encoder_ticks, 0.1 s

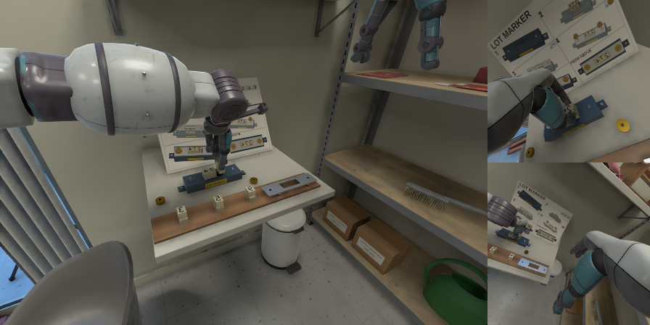R joints 149 75 -65 113 -89 102 -142, 593 -407 371, 0 0 -100, 100 0 0, 119, tips 21 -14 152, 30 130 154, 6 130 155. L joints 143 14 -104 91 68 -80 91, 826 -119 69, 0 1 -100, -98 -18 0, 8, tips 22 -38 153, 24 -77 155, 9 -56 79. Torso joints 273. Camera 266 -27 395, 82 -26 -51, -30 -96 0
3740,2899,1311,3337,1032,3204,430,119,21,-14,152,30,130,154,6,130,155,3673,2202,870,3083,2826,1141,3087,8,22,-38,153,24,-77,155,9,-56,79,273

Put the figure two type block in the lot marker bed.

3740,2899,1311,3337,1032,3203,430,119,21,-14,152,30,130,154,6,130,155,3673,2202,870,3082,2826,1141,3087,0,24,-48,151,25,-67,152,9,-56,79,273
